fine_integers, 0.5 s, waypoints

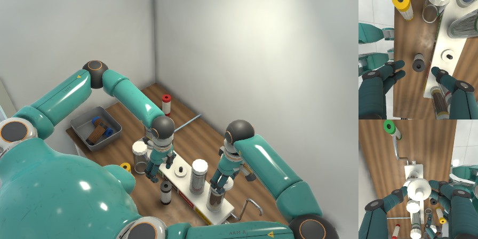R 374 -249 293, 1 0 -100, -98 20 -1, 39, tips 0 -28 144, 12 28 146, -12 28 146. L 334 -21 183, -3 1 -100, 99 -11 -3, 54, tips 0 36 146, 12 -36 147, -12 -35 147. Base. Camera -143 -412 1128, 56 38 -73, 60 -80 4
37412,-24885,29295,-19831,24264,-13,3891,0,-2765,14411,1152,2828,14590,-1151,2844,14628,33441,-2065,18313,-23196,-20757,189,5386,0,3580,14571,1151,-3560,14660,-1152,-3474,14660,0,0,0

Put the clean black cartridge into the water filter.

37401,-24845,29223,-19847,24243,5,2395,0,1340,12305,1151,-664,13192,-1151,-850,13030,33069,-4354,17366,-24203,-19999,-257,5395,0,3576,14577,1152,-3533,14659,-1151,-3558,14645,44,-31,3
